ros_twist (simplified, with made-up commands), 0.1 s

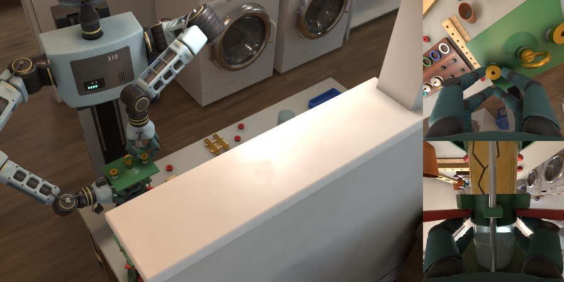R 415 -36 155, -15 97 -21, -99 -15 0, 68, tips 19 -42 131, 19 43 131, -19 38 131, -19 -38 131. L 389 28 243, 0 0 -100, -39 -92 0, 20, tips 18 18 130, 19 -19 131, -19 -7 127, -19 6 127. Base. Camera 1429 -202 1343, -64 29 -71, 42 91 -2

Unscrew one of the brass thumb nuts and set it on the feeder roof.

right_twist: {linear: {x: 0.000, y: 0.000, z: 0.000}, angular: {x: 0.00, y: 0.00, z: 0.00}}
right_gripper: {position: 0.054}
right_thumb: {thumb_x: 0.000, thumb_y: 0.000, thumb_z: 0.000}
right_index: {index_x: 0.000, index_y: 0.000, index_z: -0.010}
right_middle: {middle_x: 0.000, middle_y: 0.000, middle_z: 0.000}
right_ring: {ring_x: 0.000, ring_y: 0.000, ring_z: -0.010}
left_twist: {linear: {x: 0.022, y: 0.036, z: 0.001}, angular: {x: 0.01, y: 0.01, z: -1.80}}
left_gripper: {position: 0.024}
left_thumb: {thumb_x: 0.000, thumb_y: 0.023, thumb_z: 0.001}
left_index: {index_x: 0.000, index_y: -0.016, index_z: 0.001}
left_middle: {middle_x: 0.000, middle_y: -0.023, middle_z: 0.001}
left_ring: {ring_x: 0.000, ring_y: 0.023, ring_z: 0.001}
cmd_vel: {linear: {x: 0.000, y: 0.000}, angular: {z: 0.00}}
